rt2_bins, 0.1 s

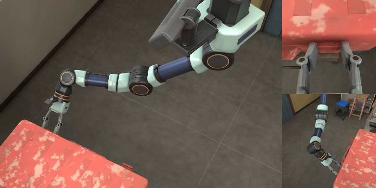R 526 -394 88, 72 25 -65, 32 -95 0, 44. Base. Camera 951 527 1667, -43 -40 -81, -71 70 2

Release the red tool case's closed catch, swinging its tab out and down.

0 126 127 126 132 118 128 164 128 128 128
